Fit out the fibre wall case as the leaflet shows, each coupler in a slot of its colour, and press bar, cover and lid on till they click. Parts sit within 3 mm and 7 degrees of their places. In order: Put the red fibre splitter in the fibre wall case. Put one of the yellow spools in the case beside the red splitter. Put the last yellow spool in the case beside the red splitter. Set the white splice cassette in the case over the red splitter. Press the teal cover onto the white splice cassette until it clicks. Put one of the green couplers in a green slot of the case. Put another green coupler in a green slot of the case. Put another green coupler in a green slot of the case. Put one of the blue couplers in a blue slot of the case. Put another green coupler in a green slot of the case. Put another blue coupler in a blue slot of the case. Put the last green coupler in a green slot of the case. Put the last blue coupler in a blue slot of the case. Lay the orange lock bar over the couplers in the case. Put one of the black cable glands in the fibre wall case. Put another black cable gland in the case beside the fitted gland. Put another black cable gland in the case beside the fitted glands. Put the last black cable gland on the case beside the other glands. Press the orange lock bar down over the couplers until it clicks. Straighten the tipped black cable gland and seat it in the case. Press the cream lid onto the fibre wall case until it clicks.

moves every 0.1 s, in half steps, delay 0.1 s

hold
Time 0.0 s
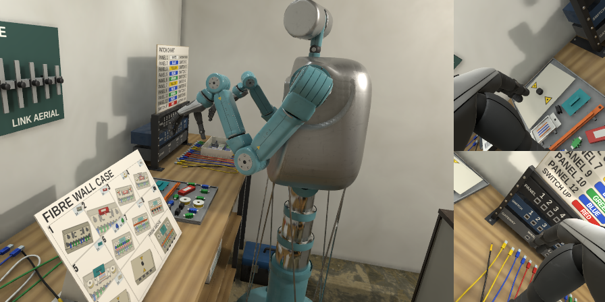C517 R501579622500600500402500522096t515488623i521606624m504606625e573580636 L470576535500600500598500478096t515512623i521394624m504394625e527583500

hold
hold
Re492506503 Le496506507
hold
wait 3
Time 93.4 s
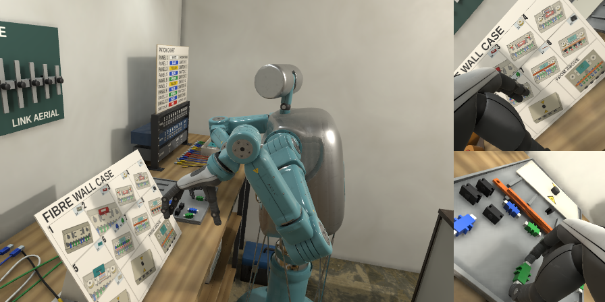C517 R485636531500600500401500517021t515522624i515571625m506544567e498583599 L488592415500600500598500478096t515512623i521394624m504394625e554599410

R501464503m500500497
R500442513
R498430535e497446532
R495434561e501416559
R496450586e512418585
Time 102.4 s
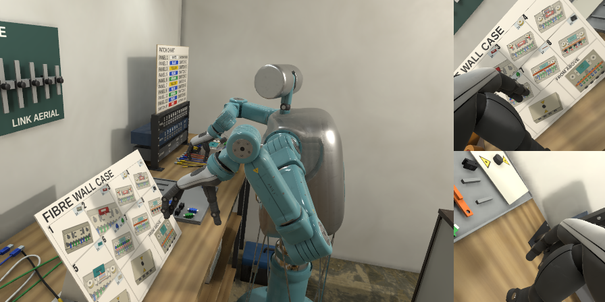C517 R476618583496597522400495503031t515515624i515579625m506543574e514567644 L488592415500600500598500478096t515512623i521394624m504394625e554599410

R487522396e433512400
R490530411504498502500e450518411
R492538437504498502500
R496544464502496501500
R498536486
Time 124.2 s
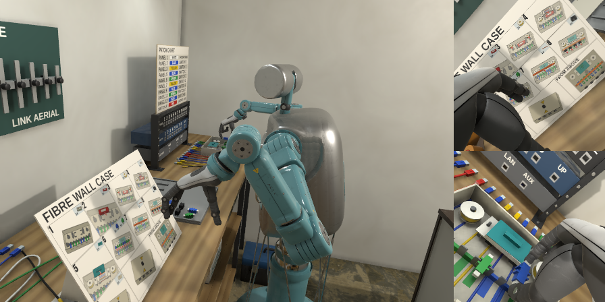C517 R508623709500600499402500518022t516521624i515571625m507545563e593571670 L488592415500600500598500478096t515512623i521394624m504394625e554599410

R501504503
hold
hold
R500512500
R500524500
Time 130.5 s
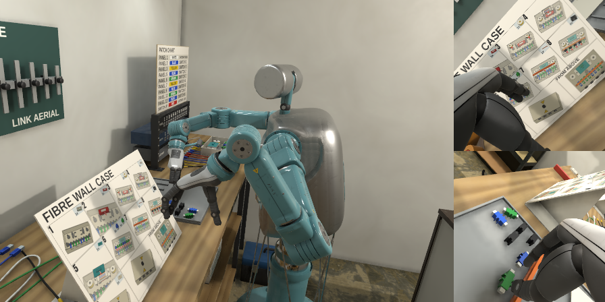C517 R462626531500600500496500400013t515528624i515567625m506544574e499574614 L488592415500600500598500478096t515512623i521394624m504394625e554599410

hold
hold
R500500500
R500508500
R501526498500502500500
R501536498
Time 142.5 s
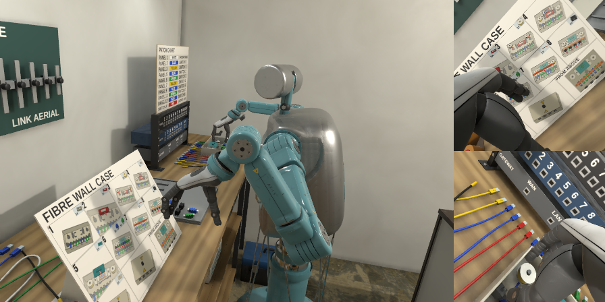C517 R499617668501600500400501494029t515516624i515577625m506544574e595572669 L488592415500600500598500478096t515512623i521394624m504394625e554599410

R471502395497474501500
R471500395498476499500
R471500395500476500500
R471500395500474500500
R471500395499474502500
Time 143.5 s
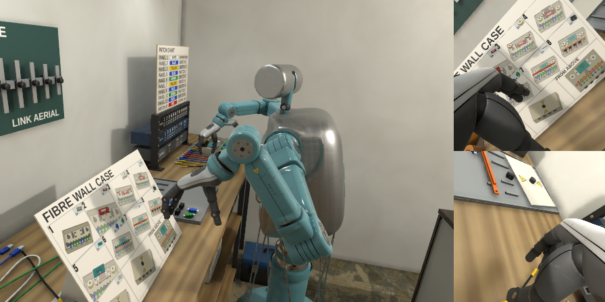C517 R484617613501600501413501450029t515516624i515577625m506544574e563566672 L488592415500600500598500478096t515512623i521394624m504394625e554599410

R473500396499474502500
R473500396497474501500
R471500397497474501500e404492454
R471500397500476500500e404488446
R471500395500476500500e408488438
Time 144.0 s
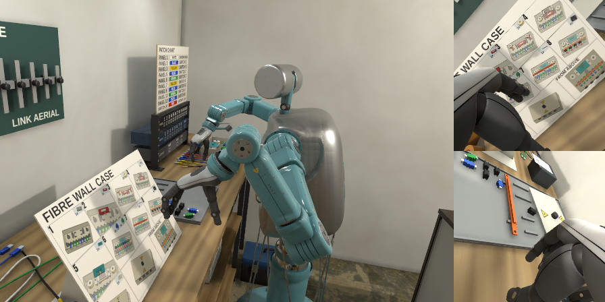C517 R477617585501600500427500431029t515516624i515577625m506544574e537564663 L488592415500600500598500478096t515512623i521394624m504394625e554599410

R471500395499474502500
R473500396499474502500
R473500396499474502500
R471498395499474502500
R471500397499476502500e439502414
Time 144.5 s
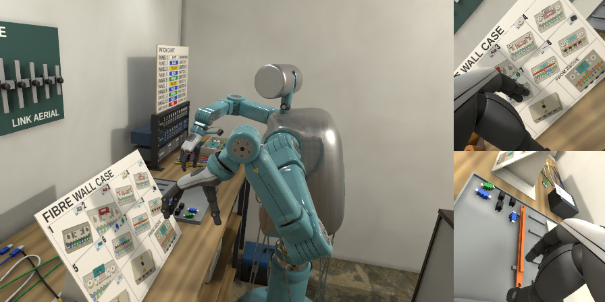C517 R469617555500600501447501415029t515516624i515577625m506544574e511564641 L488592415500600500598500478096t515512623i521394624m504394625e554599410

R473500396500476500500e444506408
R473500396499474502500e453510408
R472502398497474501500e459514402
R471506399497476501500
R475518410499478502500
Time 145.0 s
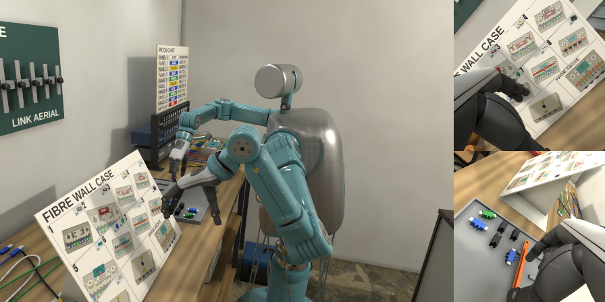C517 R462617530501600500466500406029t515516624i515577625m506544574e501565620 L488592415500600500598500478096t515512623i521394624m504394625e554599410

R482538432499480502500
R490550459499484502500
R494550481499488502500
R496536495
R500518500
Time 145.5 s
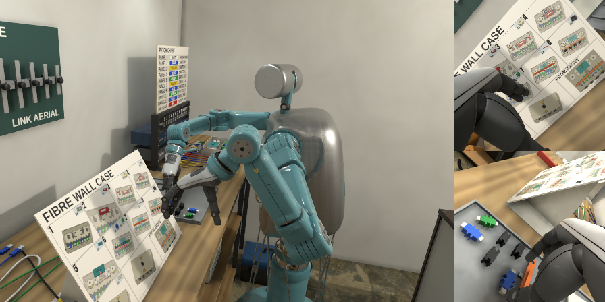C517 R459627517500600500480500402029t515516624i515577625m506544574e497575603 L488592415500600500598500478096t515512623i521394624m504394625e554599410

hold
R499500502500500500500
hold
R500500500
R500502500
R500518500
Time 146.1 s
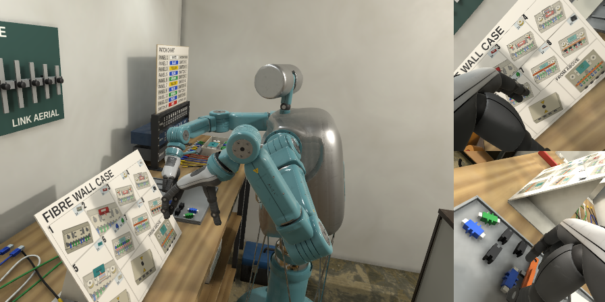C517 R459629517500600500480500402029t515516624i515577625m506544574e498576603 L488592415500600500598500478096t515512623i521394624m504394625e554599410

R500534500
R500536500500498500500
R500528500e500510496
R500518500
hold
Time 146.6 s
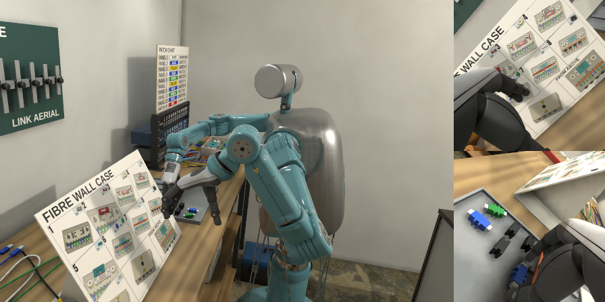C517 R459636517500600500481500402029t515516624i515577625m506544574e498580602 L488592415500600500598500478096t515512623i521394624m504394625e554599410

hold
Rt500503500i500498500
Rt500505500i500495500
hold
Rt500505500i500495500
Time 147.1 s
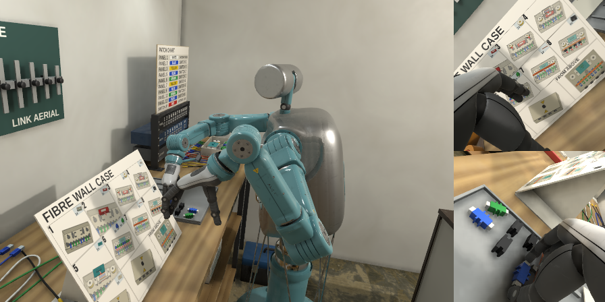C517 R459636517500600500481500402024t515520625i515573625m506544574e498580602 L488592415500600500598500478096t515512623i521394624m504394625e554599410

Rt500499500i499500500
Rt500504499i500495499
Rt500509498i501490498m500500497
Rt501513497i502487497
Rm500500497
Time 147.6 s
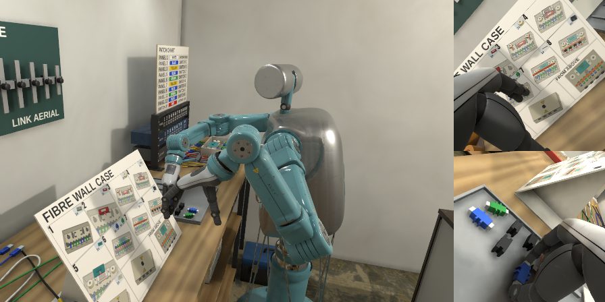C517 R459636517500600500481500402021t515521624i515572625m506544572e498580602 L488592415500600500598500478096t515512623i521394624m504394625e554599410

Rt501513498i501487498m500500497
Rm500500497
Rm500500497
Rm500500497
hold
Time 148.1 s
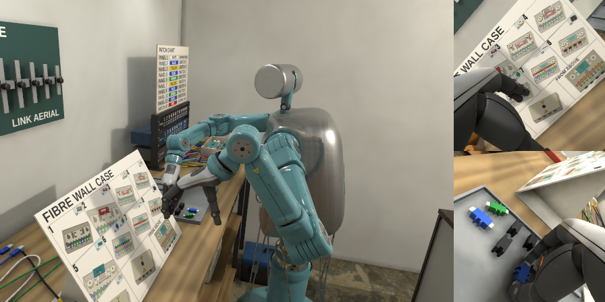C517 R459636517500600500481500402021t515522624i515571626m506544567e498580602 L488592415500600500598500478096t515512623i521394624m504394625e554599410

R500488500m500500497
R500464500500502500500
R500438504500506500500
R502420513500514500500i502487497m500501498
R511424535500520500500e505442547
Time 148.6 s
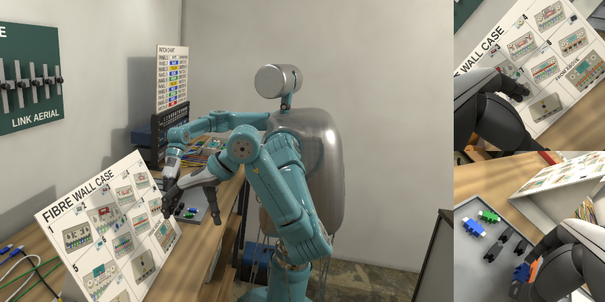C517 R459625518500600500476500403021t515522624i515571626m506544564e498573605 L488592415500600500598500478096t515512623i521394624m504394625e554599410

R518444568501522498500e514448577
R523468593501522498500e524462596
R526488602498524499500e534476603
R529498605500524500500
R530502606501524498500
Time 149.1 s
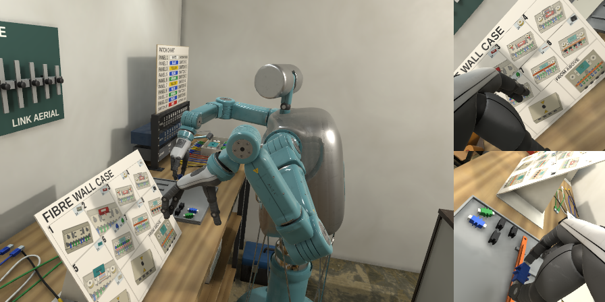C517 R465617541499600500456499410022t515521624i515571625m506545563e505564629 L488592415500600500598500478096t515512623i521394624m504394625e554599410

R529500605501524498500
R527500604501522498500
R529500605501522498500e567494583
R528502607501524498500e573496576
R528502607501524498500e578500570
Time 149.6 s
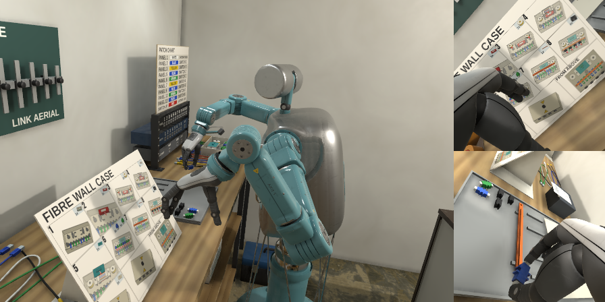C517 R472617566500600500440499420022t515521624i515571625m506545563e517563648 L488592415500600500598500478096t515512623i521394624m504394625e554599410

R529500605501524498500e584502564
R529500605501522498500e588506557
R527500604500522500500e591508550
R527500604500524500500e595506543
R529500605501524498500
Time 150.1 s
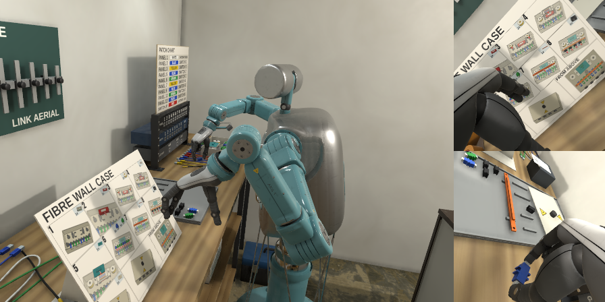C517 R479617594500600499424499435022t515521624i515571625m506545563e540564665 L488592415500600500598500478096t515512623i521394624m504394625e554599410

R529500605501524498500
R529502605501524498500
R526500606501524498500
R529500605500524500500
R529500605502524501500
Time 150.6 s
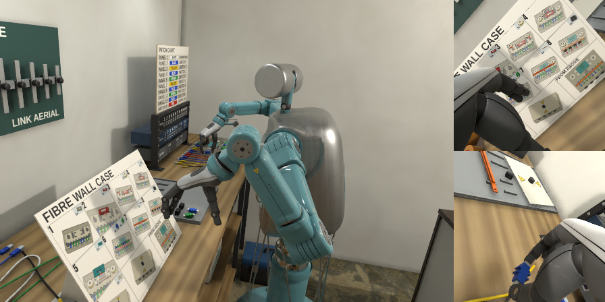C517 R486617621500600499412500453022t515521624i515571625m506545563e566567672 L488592415500600500598500478096t515512623i521394624m504394625e554599410

R529500605503524499500
R526500606501522498500
R526500606500522500500
R529500605500524500500e553510489
R529500605501524498500e546512490
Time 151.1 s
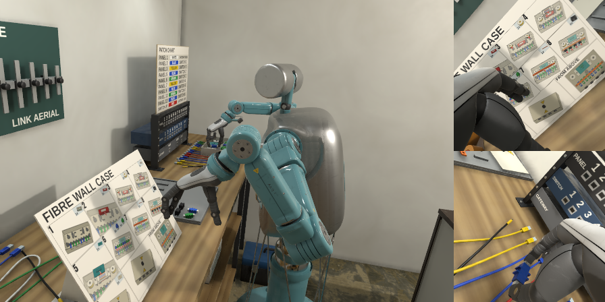C517 R493617649500600499404499472022t515521624i515571625m506545563e585570671 L488592415500600500598500478096t515512623i521394624m504394625e554599410

R527500604501524498500e536510492
R527500604500524500500e529506492
R529500605502524501500e523504494
R528500607502524501500e518504496
R527500604500524500500e510502498
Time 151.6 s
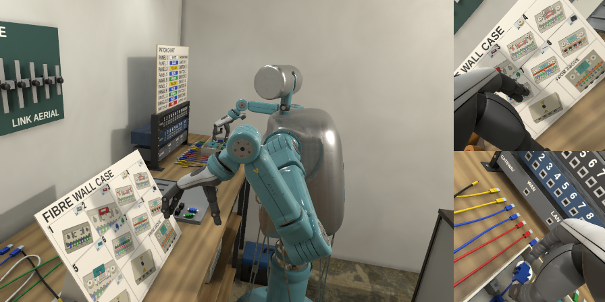C517 R501617677500600499400500494022t515521624i515571625m506545563e595572669 L488592415500600500598500478096t515512623i521394624m504394625e554600410

R528502602501524498500e504500500
R525508594501522498500e499500502
R521520581503520499500e496500503
R513532557502516501500e499500502
R508540529502510501500e500502500
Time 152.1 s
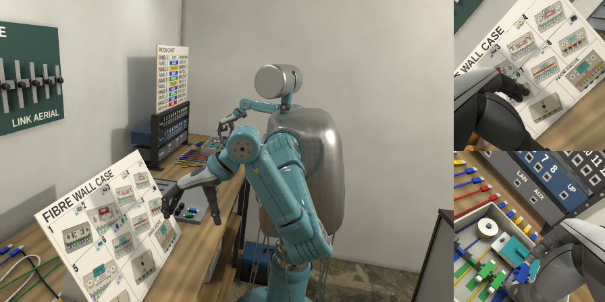C517 R507620701500600499401500513022t515521624i515571625m506545563e595572669 L488592415500600500598500478096t515512623i521394624m504394625e554599410

R503534511500506500500e500502500
Re500500500
R500504500
hold
hold
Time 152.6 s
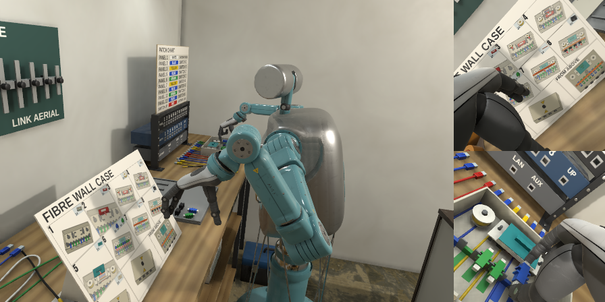C517 R508625703500600499401500517022t515521624i515571625m506545563e595572669 L488592415500600500598500478096t515512623i521394624m504394625e554599410

R500512500
R502524501502502501500
R502530501
R500528500
R500526500499500502500
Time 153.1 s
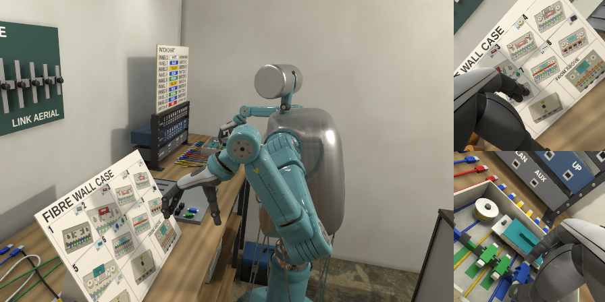C517 R508630703499600500402499518022t515521624i515571625m506545563e595572669 L488592415500600500598500478096t515512623i521394624m504394625e554599410

R500524500
R500514500
R500506500
hold
hold
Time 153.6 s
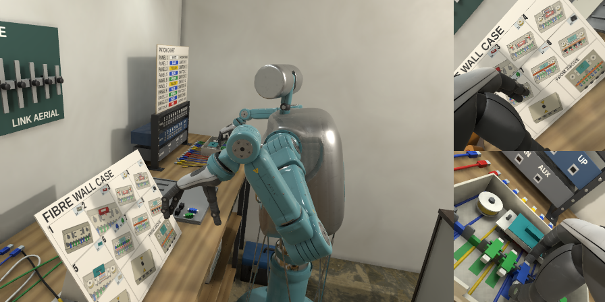C517 R508634703499600499402499518022t515521624i515572625m506545563e594572669 L488592415500600500598500478096t515512623i521394624m504394625e554599410

Rt500507499i500494499
Rt500499500i500499500
Ri500501500
Rt500498500i500501500
Rt500498500i500502500
Rt500497500i500503500
Rt500497500i500504500
Rm500499503
Rt500499500i500501500m500499507
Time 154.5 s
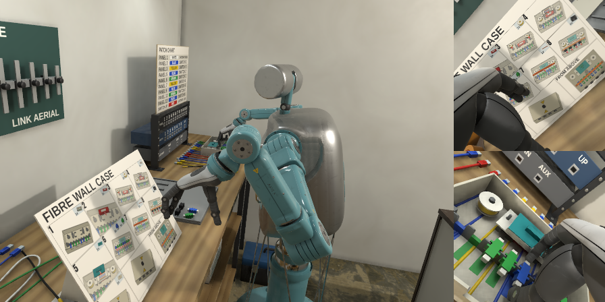C517 R508634703499600499402499518028t515517625i515576626m506545563e594572669 L488592415500600500598500478096t515512623i521394624m504394625e554599410

Rm500498507
R500486500t500498500i500502500m500500506
R500464500m500500505
R498444487500498500500t500507500i500494500m500501504
R492436464500496500500t500512500i500488500
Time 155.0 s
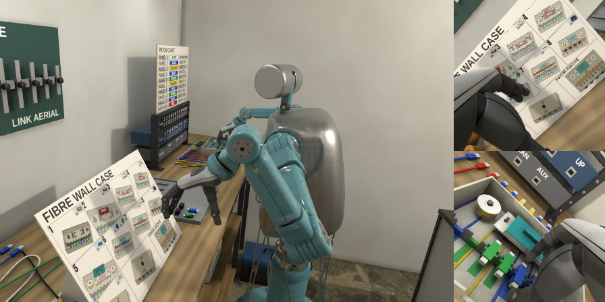C517 R508629703499600500402499518031t515515625i515578626m506543573e596572669 L488592415500600500598500478096t515512623i521394624m504394625e554599410

R485442438500494500500t501505499i501495499e513504498
R479460415500492500500t500501500i500498500e510506498
R477476402500492500500t500503500i500497500e505504498
R476486395498492499500t500504499i500494499m500500499
R475492392498492499500t500501500i500498500m500499500
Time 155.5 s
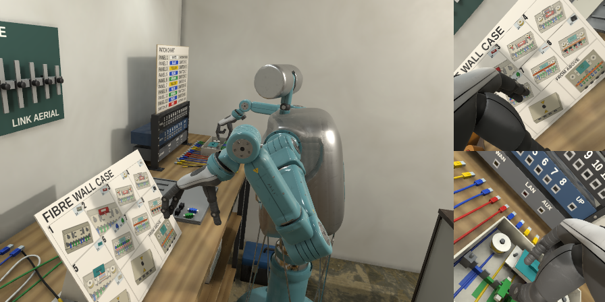C517 R504618686499600500401499512019t515523624i515570626m506544574e598573668 L488592415500600500598500478096t515512623i521394624m504394625e554599410

R475496392498492499500t500501500i500499500
R474498394500492500500t500505499i500495499m500500499
R474500394500492500500t500499500i500499500m500501500
R474502394498492499500t500504499i500495499m500500499
R474500394498492499500t500499501i500503501m500500501
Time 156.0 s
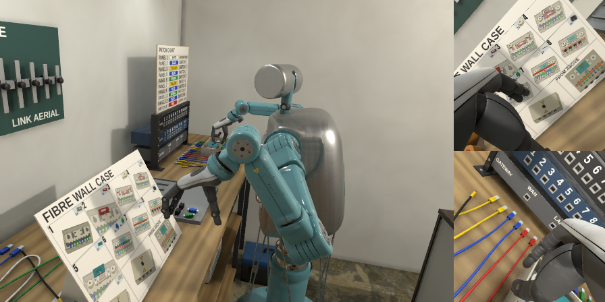C517 R497617658499600500400499506011t515528624i515564625m506543573e593571669 L488592415500600500598500478096t515512623i521394624m504394625e554599410

R477500393500490500500
R477500393500490500500
R477500393500492500500
R477500393498492499500e410484505
R479500394497492501500
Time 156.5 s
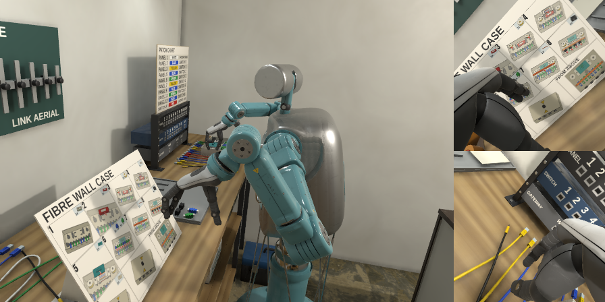C517 R491617630500600500400500498013t515527625i516567626m506543574e576569672 L488592415500600500598500478096t515512623i521394624m504394625e554599410

R479498394499492502500
R482500391500492500500
R482500391500492500500
R484500392500492500500
R486500393500492500500
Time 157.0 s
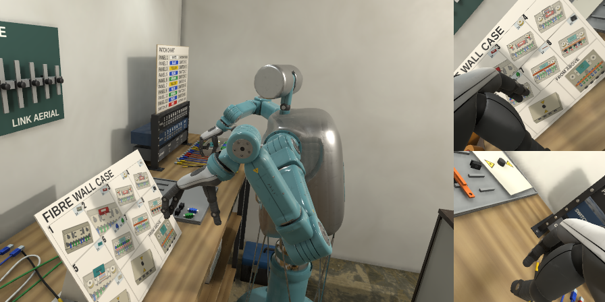C517 R486617602500600500400500491013t515527625i516567626m506543574e548565668 L488592415500600500598500478096t515512623i521394624m504394625e554599410

R487500392500492500500e389490435
R489500391498492499500e398486427
R489500391500492500500e405486419
R491500392499492502500
R491502392499492502500
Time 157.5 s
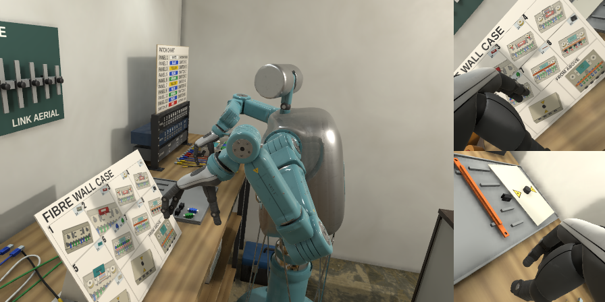C517 R483617574500600500401500484013t515527625i516567626m506543574e520562650 L488592415500600500598500478096t515512623i521394624m504394625e554599410

R493500393500492500500
R494498391500492500500e441496401
R494500391498492499500e452494398
R493500393500492500500
R493500393499492502500
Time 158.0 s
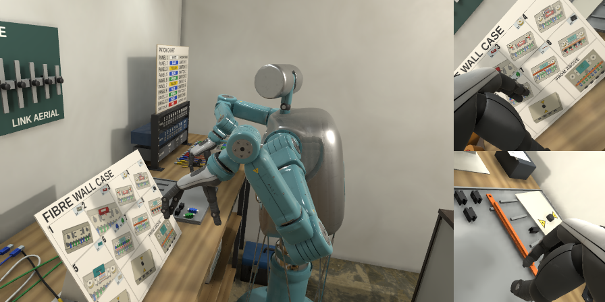C517 R481617542501600500403501476013t515527625i516567626m506543574e501562619 L488592415500600500598500478096t515512623i521394624m504394625e554599410

R494502391499492502500
R494504391497492501500e485504400
R493506393497492501500e492508403
R494510395499490502500e497534406
R495518402500492500500e503542411
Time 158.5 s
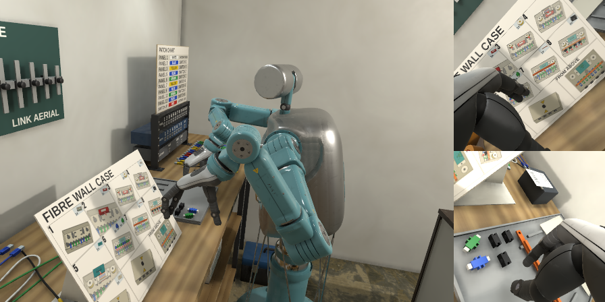C517 R479618514500600500405500469013t515527625i516567626m506543574e497565592 L488592415500600500598500478096t515512623i521394624m504394625e554599410

R493526418500494500500
R495532441499494502500
R495538466e506542471
R498532486497498501500e503544490
R500516496e502526501
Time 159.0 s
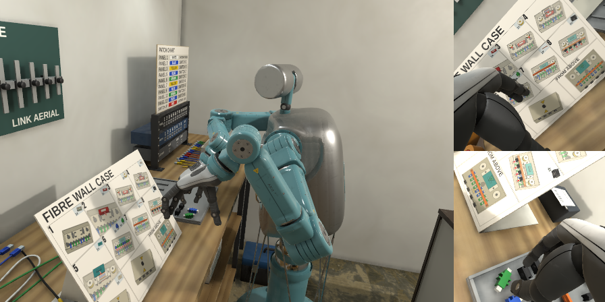C517 R478626497500600501406501465013t515527625i516567626m506543574e499575580 L488592415500600500598500478096t515512623i521394624m504394625e554599410

hold
hold
hold
R499518502e502522501
R500534500e504542500
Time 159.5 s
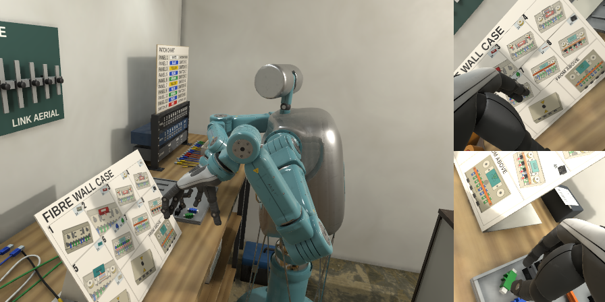C517 R478627497500600500406500465013t515527625i516567626m506543574e499576580 L488592415500600500598500478096t515512623i521394624m504394625e554599410

R500538500e507546499
R500530500e505532498
R500518500e503520499
hold
hold
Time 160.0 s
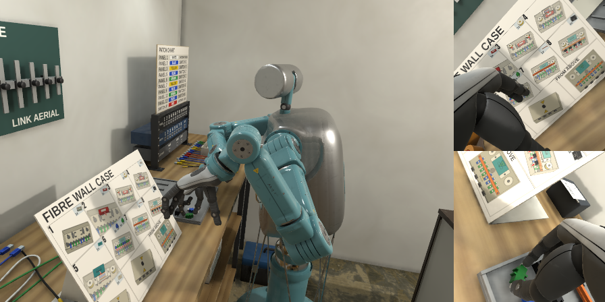C517 R478634497500600500406500465013t515527625i516567626m506543574e500585580 L488592415500600500598500478096t515512623i521394624m504394625e554599410

Rt500504500i499497500
Rt500506500i500495500
Rt500506500i500499500
Rt500502499i500497499
Rt501506498i501493498m500500498
Rt501507498i501491498m500500497
Rm500500497
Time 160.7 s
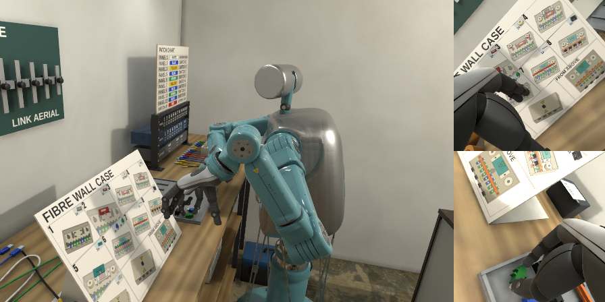C517 R478634497500600500406500465011t515528625i515566626m506544573e500585580 L488592415500600500598500478096t515512623i521394624m504394625e554599410

Rm500500497
Rm500500497
hold
Rm500500497
hold
R500502504m500500497
R502502510e501508507
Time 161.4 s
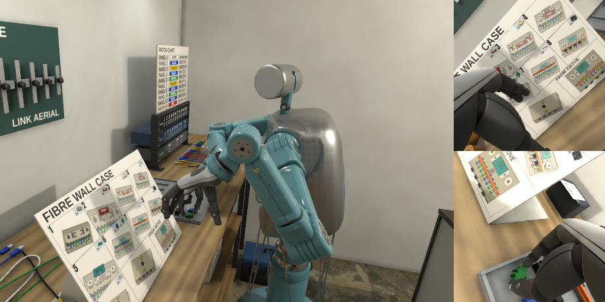C517 R478634497500600500407500465012t515528625i515566626m507544567e500585580 L488592415500600500598500478096t515512623i521394624m504394625e554599410

R502500510t500507498i501493498e502514510
R501498507t500502499i501498499m500500502
Rt500498500i500502500m500500507
Rt500490500i500510500
Rt500485500i500515500
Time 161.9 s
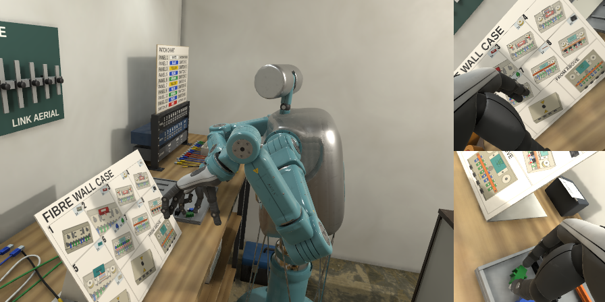C517 R478634498500600500406500465012t515528624i516566625m507543568e500586581 L488592415500600500598500478096t515512623i521394624m504394625e554599410

Rt500489500i500511500m499500502
Ri500504500m499500502
hold
Rm500500501
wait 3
R500510500500502500500
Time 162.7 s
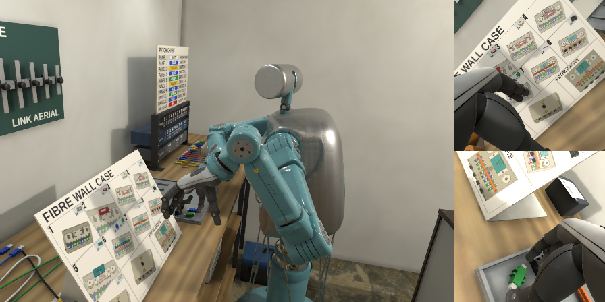C517 R478634498500600500406500465032t515514625i515579626m506543574e500586581 L488592415500600500598500478096t515512623i521394624m504394625e554599410

R500520500t500503500i500497500e505522498
R502516501500502500500t500505500i500495500e505522498
Rt500505500i500495500
Rt500505500i500494500
Rt500505500i500494500
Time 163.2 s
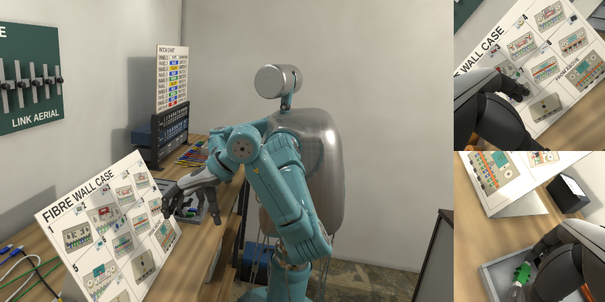C517 R478636499500600500406500466025t515519625i515574626m506543574e501589581 L488592415500600500598500478096t515512623i521394624m504394625e554599410

Ri500494500
Rt500503499i500496499
Rt500507498i501491498m500500498
Rt500513497i501487496m500500497
Rt501513497i502487497m500500497
Rt501514497i501487497m500500497
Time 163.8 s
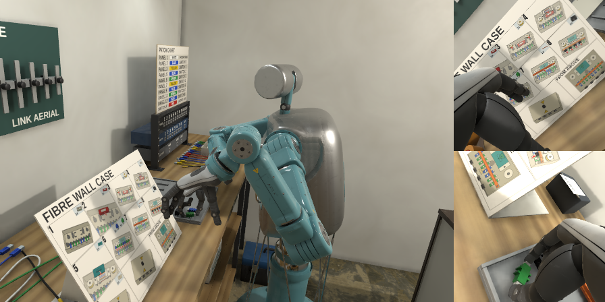C517 R478636499500600500406500466021t515521624i515571625m506544571e501589581 L488592415500600500598500478096t515512623i521394624m504394625e554599410

Rm500500497
Rm500500497
Rm500500497
hold
Rm500500497
R500488500
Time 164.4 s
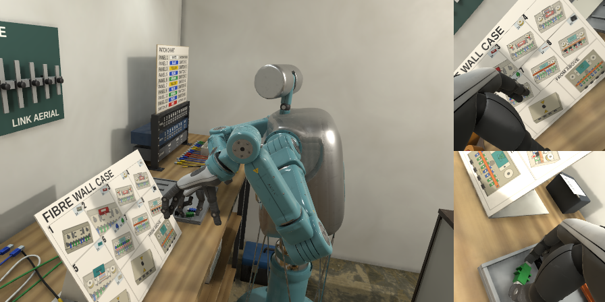C517 R478636499500600500406500466021t515521624i515571625m506544567e501589581 L488592415500600500598500478096t515512623i521394624m504394625e554599410

R500466500m500500497
R501442512
R500430534e484450530
R500434561m500501499e481440558
R503450585e488468579
